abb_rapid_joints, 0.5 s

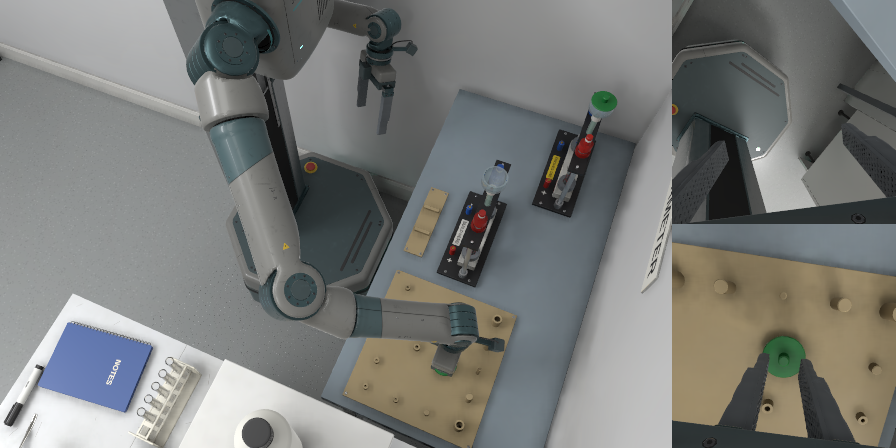R joints 56 48 -83 72 73 -65 27, 617 -425 818, 0 1 -100, 0 -100 -1, 34. L joints -34 5 -8 138 -158 98 -121, 200 116 837, 3 -39 -92, 71 -64 29, 128. Torso joints 884. Base. Camera 635 -850 2309, -24 38 -89, 91 41 -6
T_ROB_R: MoveAbsJ [55.8,47.6,-83.1,72.2,73.3,-65.4,26.6], vmax, fine, tool0;
T_ROB_R: g_MoveTo 33.7;
T_ROB_L: MoveAbsJ [-33.7,4.8,-8.1,138.1,-158.2,97.6,-121.1], vmax, fine, tool0;
T_ROB_L: g_MoveTo 128.0;
Set_torso [883.8];
Set_base [0.0,0.0,0.0];

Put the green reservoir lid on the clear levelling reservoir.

T_ROB_R: MoveAbsJ [54.9,46.5,-83.1,70.2,73.1,-64.3,25.8], vmax, fine, tool0;
Set_base [0.0,-0.1,0.0];
